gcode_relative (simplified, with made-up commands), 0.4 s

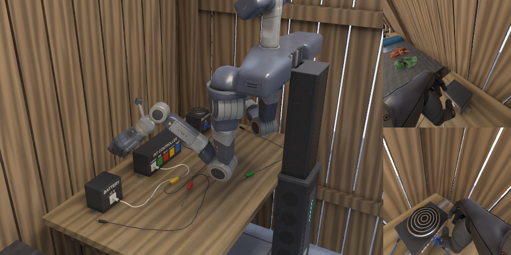R 525 -491 118, 45 16 -88, 35 -94 0, 12, tips 17 28 107, 17 65 108, 6 44 74, -10 40 66, -21 39 60. L 500 258 242, 43 -19 -88, -42 -91 0, 12, tips 18 -28 106, 18 -66 108, 6 -44 74, -9 -40 66, -21 -39 60. Base. Camera -475 1344 1048, 47 -77 -44, -86 -51 -1

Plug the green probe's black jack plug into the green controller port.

T1 G91 G1 X-55.4 Y-40.8 Z-19.3 A2.1 B-0.2 C-16.7 S11.8
T2 G91 G1 X0.0 Y0.0 Z0.0 A0.0 B0.0 C0.0 S11.9
